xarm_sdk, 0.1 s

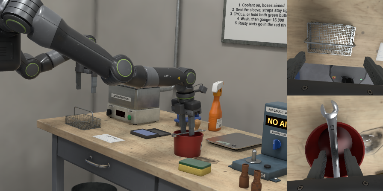R 714 -339 91, 15 0 -99, -1 -100 0, 33. L 642 235 176, 0 0 -100, 0 -100 0, 110. Camera -560 -1550 510, 65 75 -16, 76 -65 4
right.set_servo_cartesian([714.1, -339.3, 90.7, 179.9, -8.5, -0.3])
right.set_gripper_position(251)
left.set_servo_cartesian([641.5, 234.6, 175.9, -180.0, 0.1, 0.1])
left.set_gripper_position(850)

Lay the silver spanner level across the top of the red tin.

right.set_servo_cartesian([713.6, -339.2, 92.0, 179.8, -8.5, -0.3])
left.set_servo_cartesian([641.0, 234.8, 176.2, -180.0, 0.0, 0.1])
